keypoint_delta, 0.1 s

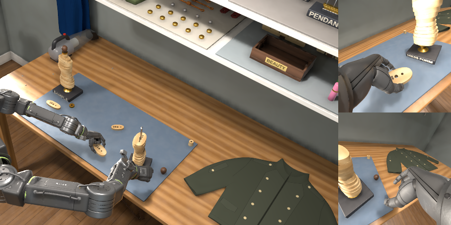R 49 1424 1070, -4 90 44, 99 -1 11, 29, tips 13 10 104, 13 67 105, 6 37 62, -8 34 56, -18 33 50. L -167 1512 1264, 30 91 -29, -70 0 -72, 24, tips 13 -16 105, 13 -67 105, 5 -38 53, -9 -36 47, -18 -35 43. Base. Camera 1596, 8 70 71, 99 -11 0

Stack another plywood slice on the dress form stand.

R529541461492506479476506492t500503500i500496500m500500500r499500500l501500499 L511480503486504510472504479t501477494i502523495m500500500r500500500l501501501 B500500500
